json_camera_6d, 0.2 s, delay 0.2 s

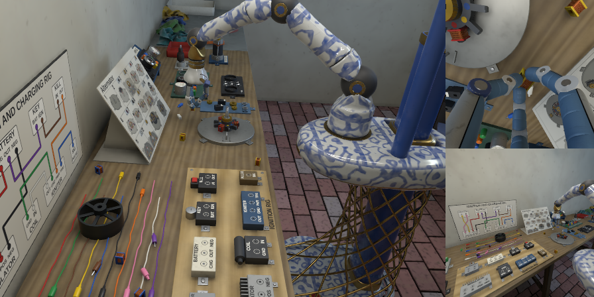R -106 -174 1522, -7 85 51, -100 -7 -1, 10, tips 0 -4 145, 15 8 148, -15 8 147. Base. Camera 743, 5 -85 -52
{"arm": {"position": [-0.106, -0.174, 1.522], "rotation": [-0.027, 0.514, -0.857, -0.997, -0.071, -0.010], "gripper": 0.010, "thumb": [0.000, -0.004, 0.145], "index": [0.015, 0.008, 0.148], "middle": [-0.015, 0.008, 0.147]}, "base": [0.000, 0.000, 0.000]}

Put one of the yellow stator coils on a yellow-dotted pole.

{"arm": {"position": [0.000, -0.201, 1.520], "rotation": [0.309, 0.498, -0.810, -0.949, 0.104, -0.299], "gripper": 0.000, "thumb": [0.000, -0.002, 0.143], "index": [0.003, 0.006, 0.143], "middle": [-0.002, 0.005, 0.142]}, "base": [0.000, 0.000, 0.000]}
